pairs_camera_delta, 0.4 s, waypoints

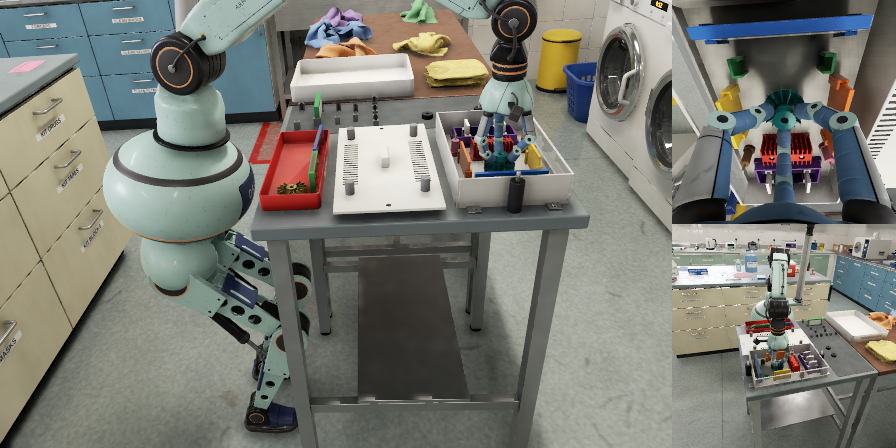R 319 -138 1037, 7 84 54, -82 -26 52, 27, tips 0 -22 146, 19 11 147, -19 11 147. Base. Camera 513, -7 -84 -54

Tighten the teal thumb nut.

position x=+0 y=+0 z=+1 rotation rx=+1.3 ry=+15.8 rz=+10.1 grip=-20 thumb thumb_x=+0 thumb_y=+3 thumb_z=-1 index index_x=-4 index_y=-2 index_z=-2 middle middle_x=+5 middle_y=-3 middle_z=-1 | base forward=+0 left=+0 turn_left=+0.0
